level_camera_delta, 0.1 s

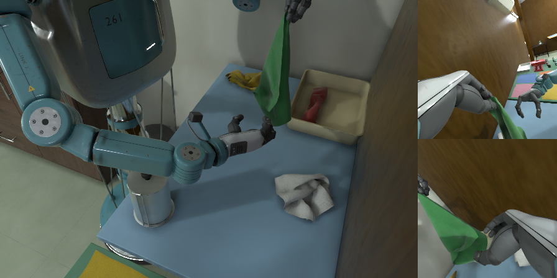R 108 523 604, 26 19 95, 97 -1 -26, 46, tips 15 16 124, 21 77 125, 4 78 125. L 190 313 730, -22 87 -44, -34 36 87, 0, tips 16 -40 125, 22 -51 126, 6 -48 125. Base. Camera 1582, 0 70 72, 100 0 0

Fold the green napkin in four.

R500498504500497500499t500500501i500500500m500499500 L498499502500511500500t502471486i497521490m499508495 B500500500
